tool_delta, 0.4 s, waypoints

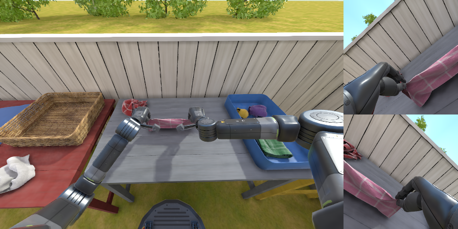R 108 481 443, -3 90 44, -7 -44 90, 0, tips 12 39 125, 22 50 126, 5 55 127, -13 47 122, -28 49 110. L -137 481 442, 3 90 43, -6 44 -90, 0, tips 18 -43 124, 23 -56 127, 5 -46 123, -13 -47 121, -28 -49 109. Base. Head 0 43. Camera 1383, 0 71 70, 100 0 0

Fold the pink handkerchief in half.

R501478502500500500500t507537481i496479490m500486493r500500500l500501500 L501522502500500500500t502466481i496525488m501505497r500500500l500499500 B500500500
